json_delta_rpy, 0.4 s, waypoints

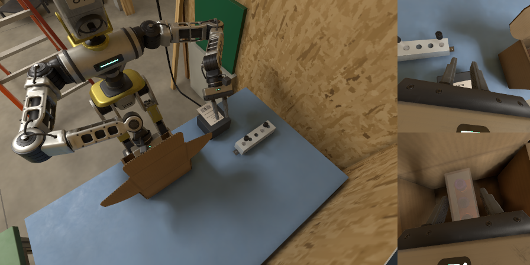R 520 -48 935, 58 0 -82, 1 -100 0, 66. L 513 265 1008, 68 -24 -69, -35 -94 -2, 29. Base. Camera 829 -76 1656, -41 29 -86, 59 81 -1

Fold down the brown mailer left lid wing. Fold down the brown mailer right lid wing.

{"right": {"position": {"x": -4.5, "y": -15.2, "z": 75.3}, "rotation": {"roll": -0.6, "pitch": 0.9, "yaw": 3.5}, "grip": 0.57}, "left": {"position": {"x": 15.4, "y": -11.8, "z": 33.7}, "rotation": {"roll": 5.3, "pitch": 5.7, "yaw": -12.1}, "grip": 0.29}, "base": {"forward": 0.1, "left": 0.0, "turn_left": 0.0}}
